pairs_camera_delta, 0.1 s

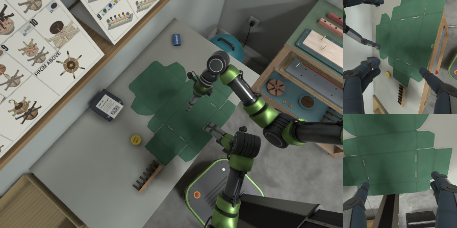R 127 -76 1055, 1 29 96, 67 -71 21, 126, tips 0 -75 146, 12 74 147, -12 74 147. L 176 86 976, -47 -25 85, 57 64 51, 82, tips 0 50 146, 12 -49 147, -12 -49 147. Base. Camera 1159, -1 -28 -96

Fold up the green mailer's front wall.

R: position x=+0 y=+8 z=+28 rotation rx=+0.1 ry=+0.0 rz=+0.0 thumb thumb_x=+0 thumb_y=+0 thumb_z=+0 middle middle_x=+0 middle_y=+0 middle_z=+0 | L: position x=+0 y=+8 z=+28 grip=+1 thumb thumb_x=+0 thumb_y=-1 thumb_z=+0 index index_x=+0 index_y=+0 index_z=+0 middle middle_x=+0 middle_y=+0 middle_z=+0 | base forward=+0 left=+0 turn_left=+0.0
